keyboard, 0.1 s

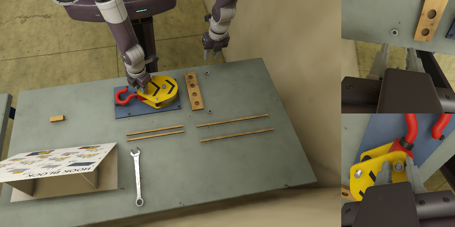R -132 717 433, -1 100 0, -79 0 62, 29. L 177 666 567, 0 100 -1, -99 0 -14, 35. Base. Camera 816, 0 92 40, 100 0 0

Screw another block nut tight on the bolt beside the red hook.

R> q12
